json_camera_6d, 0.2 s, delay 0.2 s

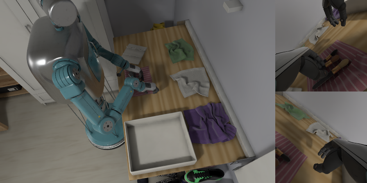R 84 2 1246, 8 42 90, 99 -17 -1, 31, tips 15 24 124, 22 70 125, 4 70 125. L -7 -103 1371, 12 53 84, -99 13 6, 17, tips 15 -31 124, 21 -63 125, 4 -63 125. Base. Camera 1915, -11 -54 -84
{"right": {"position": [0.084, 0.002, 1.246], "rotation": [-0.151, -0.891, 0.427, 0.985, -0.170, -0.006], "gripper": 0.031, "thumb": [0.015, 0.024, 0.124], "index": [0.022, 0.070, 0.125], "middle": [0.004, 0.070, 0.125]}, "left": {"position": [-0.007, -0.103, 1.371], "rotation": [0.081, 0.836, -0.543, -0.990, 0.133, 0.056], "gripper": 0.017, "thumb": [0.015, -0.031, 0.124], "index": [0.021, -0.063, 0.125], "middle": [0.004, -0.063, 0.125]}, "base": [0.000, 0.000, 0.000]}

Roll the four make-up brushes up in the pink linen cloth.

{"right": {"position": [0.084, 0.002, 1.246], "rotation": [-0.152, -0.891, 0.427, 0.985, -0.170, -0.006], "gripper": 0.030, "thumb": [0.015, 0.023, 0.124], "index": [0.022, 0.069, 0.125], "middle": [0.004, 0.070, 0.125]}, "left": {"position": [0.005, -0.100, 1.366], "rotation": [0.081, 0.835, -0.544, -0.989, 0.133, 0.057], "gripper": 0.027, "thumb": [0.015, -0.025, 0.124], "index": [0.021, -0.069, 0.125], "middle": [0.004, -0.068, 0.125]}, "base": [0.000, 0.000, 0.000]}
